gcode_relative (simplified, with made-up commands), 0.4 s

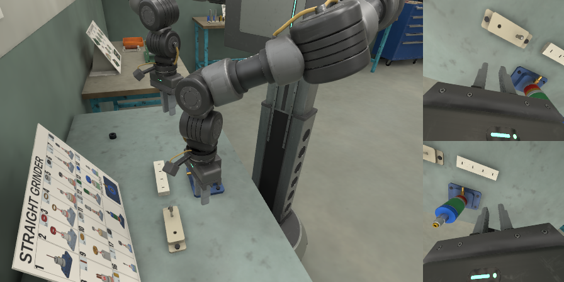R 411 -157 215, 0 1 -100, 0 -100 -1, 22. L 538 120 118, -1 0 -100, -33 -94 0, 26. Base. Camera 879 464 607, -61 -56 -55, -69 73 2

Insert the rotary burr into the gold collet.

T1 G91 G1 X7.9 Y-102.3 Z-24.0
T2 G91 G1 X36.6 Y-58.8 Z-20.1 A0.0 B-0.2 C16.1 S25.6
